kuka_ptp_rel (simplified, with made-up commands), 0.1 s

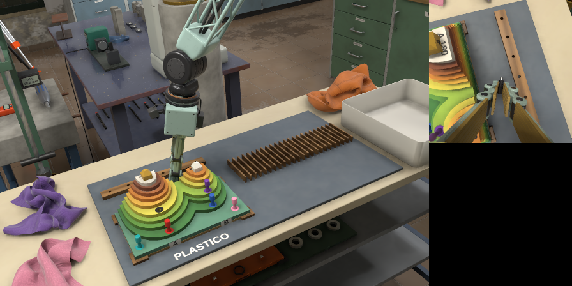R joints -22 60 85 11 24 -32, 907 382 42, 15 14 -98, 69 -72 0, 12. Torso joints 240. Camera 116 1029 751, 59 -62 -52, -75 -65 -9

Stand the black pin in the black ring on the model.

PTP_REL {A1 -0.55, A2 -0.64, A3 -0.42, A4 -2.51, A5 1.68, A6 0.33}
GRIP(0.0)
